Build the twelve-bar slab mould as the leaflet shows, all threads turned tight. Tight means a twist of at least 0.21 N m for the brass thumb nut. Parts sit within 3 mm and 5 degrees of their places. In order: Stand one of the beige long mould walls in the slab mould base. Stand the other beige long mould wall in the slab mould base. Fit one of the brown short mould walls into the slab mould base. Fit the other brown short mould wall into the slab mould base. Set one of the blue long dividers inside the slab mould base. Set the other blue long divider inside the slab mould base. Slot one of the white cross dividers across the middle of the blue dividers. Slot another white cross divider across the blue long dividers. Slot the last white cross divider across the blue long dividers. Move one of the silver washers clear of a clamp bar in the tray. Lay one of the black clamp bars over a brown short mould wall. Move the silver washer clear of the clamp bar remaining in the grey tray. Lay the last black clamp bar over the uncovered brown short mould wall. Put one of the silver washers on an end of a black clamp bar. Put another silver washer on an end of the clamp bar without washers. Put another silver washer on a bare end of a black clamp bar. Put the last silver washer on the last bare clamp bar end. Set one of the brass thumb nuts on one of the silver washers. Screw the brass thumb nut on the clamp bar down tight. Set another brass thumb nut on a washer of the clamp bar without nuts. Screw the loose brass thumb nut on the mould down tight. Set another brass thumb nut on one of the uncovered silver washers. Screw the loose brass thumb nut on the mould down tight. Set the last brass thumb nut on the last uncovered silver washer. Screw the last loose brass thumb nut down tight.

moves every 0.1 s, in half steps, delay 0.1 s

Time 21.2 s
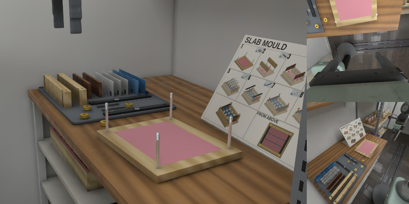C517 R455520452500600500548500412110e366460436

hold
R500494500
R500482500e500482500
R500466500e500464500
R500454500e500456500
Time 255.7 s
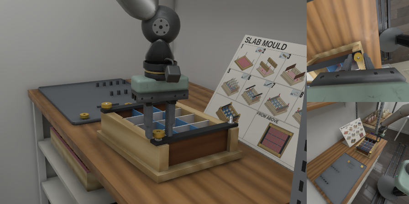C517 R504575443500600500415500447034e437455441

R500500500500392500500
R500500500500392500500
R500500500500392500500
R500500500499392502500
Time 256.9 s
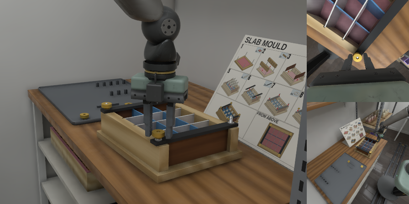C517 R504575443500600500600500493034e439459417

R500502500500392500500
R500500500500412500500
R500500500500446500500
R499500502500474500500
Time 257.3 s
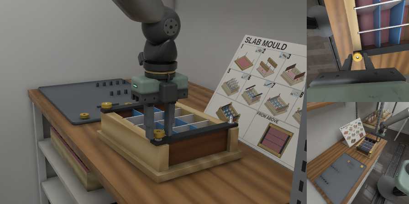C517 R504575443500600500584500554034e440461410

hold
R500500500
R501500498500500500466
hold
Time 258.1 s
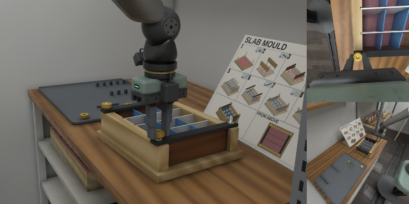C517 R504575443500600500583500556025e440462410

R501500503501588498500e496488526
R501500503501606498500
R501500503500610500500
R502500501500610500500
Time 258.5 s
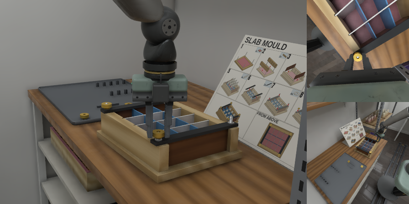C517 R504575443500600500599500485025e439459417

R504500501501610498500
R504500501501610498500
R504500501501610498500
R504500501501610498500
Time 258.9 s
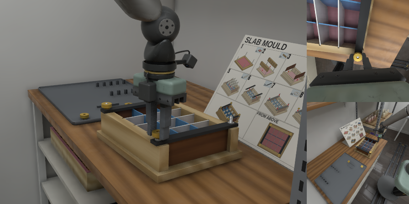C517 R503575443500600500556500417025e438456426

R504500501501610498500
R504500501501612498500e499496532
R504500500501612498500
R504500500501610498500
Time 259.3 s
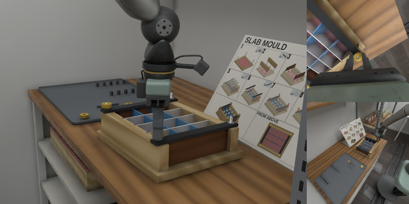C517 R503575443500600500475500403025e437455433

R504500500500610500500
R504500500500610500500
R504500500499610497500
R503500499498610499500
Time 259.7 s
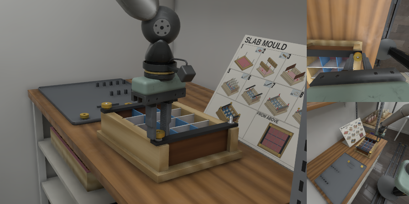C517 R503575443500600500412500453025e437455442

R503500499500612500500
R503500499498612499500
R503500499498610499500e499504532
R503498499500608500500
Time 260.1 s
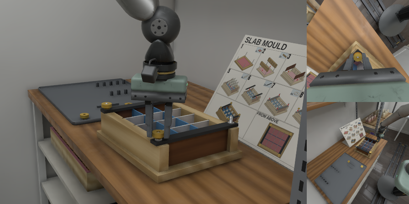C517 R504575443500600500407500536025e437456450

R501498498500608500500
R501498498498608499500
R501498498500608500500
R501498498500608500500
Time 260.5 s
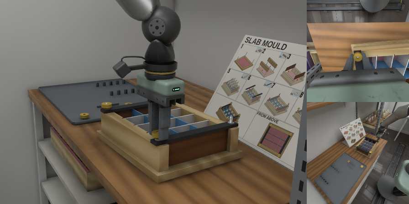C517 R504575443500600500464500593025e436458458

R500498500498598499500
R500498500498560499500
R500498500500520500500
hold
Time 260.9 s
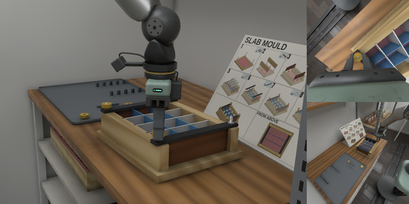C517 R504575443500600500510500599025e436460463

hold
R500498500500500500510
R500498500500500500509
hold
hold
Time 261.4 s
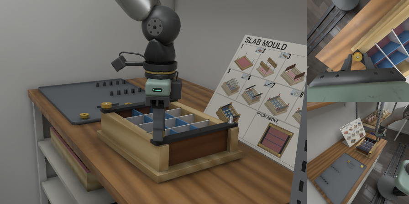C517 R504575443500600500510500599034e436459463

R500500500500476500500
R500500500500430500500
R500500500500400500500
R500502500500392500500
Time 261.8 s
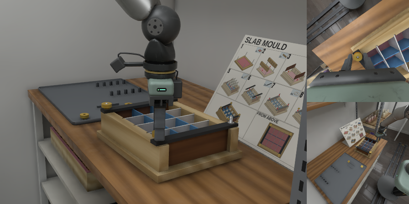C517 R504575443500600500475500597034e436458459

R500500500500392500500
R500500500500392500500
R500500500500392500500
R500500500500392500500
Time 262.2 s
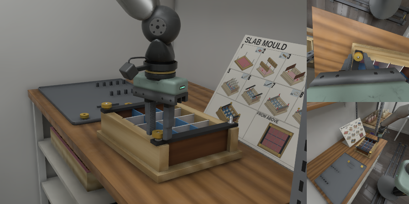C517 R504575443500600500412500547034e437456451

R500500500500392500500
R500500500500392500500
R500500500500392500500
R498500499500392500500
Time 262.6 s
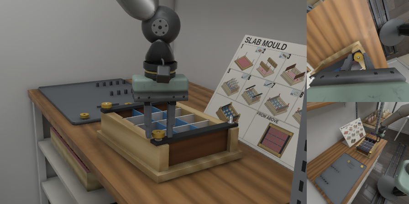C517 R504575443500600500406500466034e437455443

R500500500500392500500
R500500500500392500500
R500500500500390500500
R500500500500392500500
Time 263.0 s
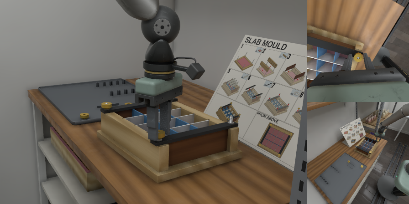C517 R504575443501600500462500407034e437455436

R500500500499392502500e503504458
R500500500499392502500
R500500500500392500500
R500500500500392500500
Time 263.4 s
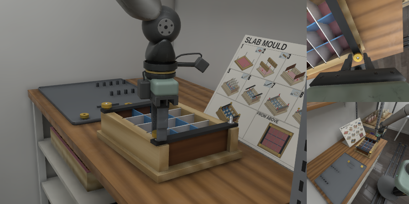C517 R504575443500600500534500406034e438456429

R500500500500392500500
R500500500500392500500
R500500500500392500500
R500500500500392500500
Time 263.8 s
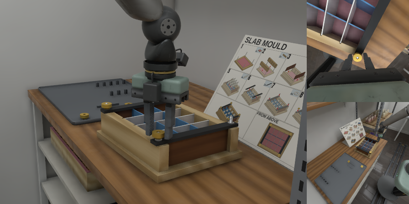C517 R504575443500600500596500473034e439458419

R500500500500392500500e504516456
R500502500500390500500
R501500498500414500500
R500500500500452500500
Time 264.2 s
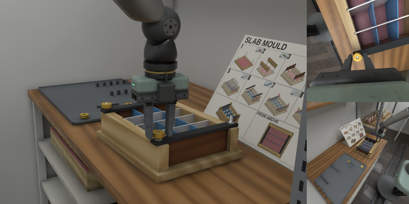C517 R504575443500600500586500551034e440461411

R500500500500480500500
hold
hold
R500500500500502500466
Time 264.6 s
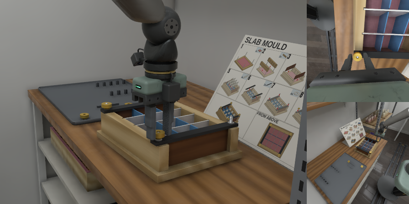C517 R504575443500600500577500563034e440462410

hold
hold
hold
hold
hold
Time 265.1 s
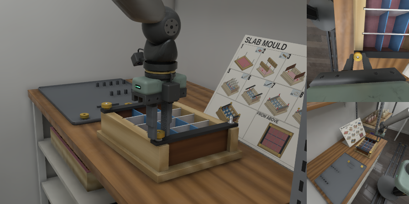C517 R504575443500600500578500563025e440462410

R501500503501506498500
R501500503501546498500
R501500503500588500500
R501500503500606500500
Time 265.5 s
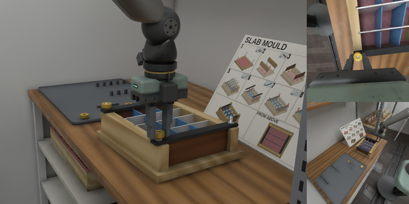C517 R504575443500600499594500533025e439460414

R501500503501608498500
R501500503501608498500
R503500503501610498500
R503500503501610498500
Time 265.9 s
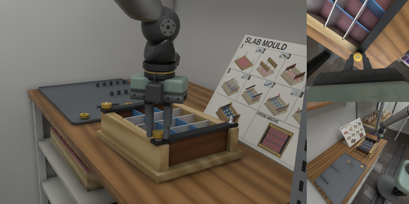C517 R503575443500600500588500453025e438457423

R504500501501610498500e497494531
R504500501501610498500
R504500501501610498500
R504500501501608498500
